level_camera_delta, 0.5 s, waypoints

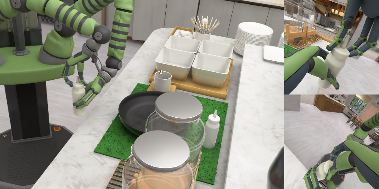R -220 794 1295, 4 100 1, -100 4 0, 43, tips 10 11 146, 24 68 144, 7 70 144. L -229 890 1299, -75 62 -24, -23 10 97, 56, tips 12 -5 148, 23 -74 145, 6 -78 146. Camera 1013, 4 54 84, 100 -7 0

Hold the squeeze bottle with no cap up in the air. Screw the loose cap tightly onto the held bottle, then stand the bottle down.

R500501501500507500485t513537500i496476491m499485495 L501499500500498500487t507478501i497521494m500511497
